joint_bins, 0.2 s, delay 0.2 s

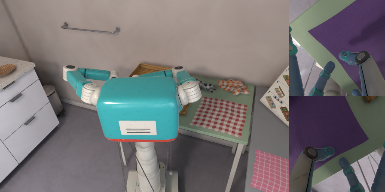R joints 78 10 -79 100 74 -89 -63, 301 55 42, 0 -1 -100, -97 22 0, 14, tips 0 -14 123, 96 0 108, 0 14 123, -92 0 112. L joints 74 62 -85 125 79 -74 -108, 357 221 46, 0 0 -100, 99 -13 0, 14, tips 0 14 123, 92 0 112, 0 -14 123, -95 0 110. Torso joints 425. Base. Camera -897 -175 1095, 77 12 -62, 9 -99 -9

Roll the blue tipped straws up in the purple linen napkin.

128 128 128 128 128 128 128 30 128 128 128 128 128 128 128 128 128 129 128 129 128 128 128 127 128 128 128 29 128 128 128 128 128 128 128 128 128 128 128 128 128 128 128 128
